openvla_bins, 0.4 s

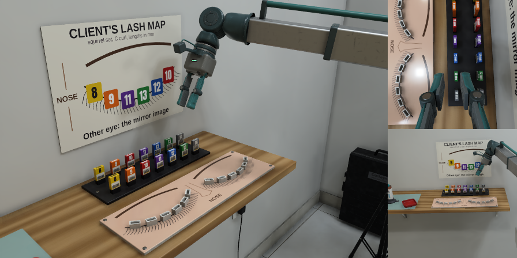R -19 -74 959, -33 95 -2, -74 -24 63, 23. Camera 461, -1 -93 -37

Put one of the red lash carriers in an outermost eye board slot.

107 142 112 128 128 128 60
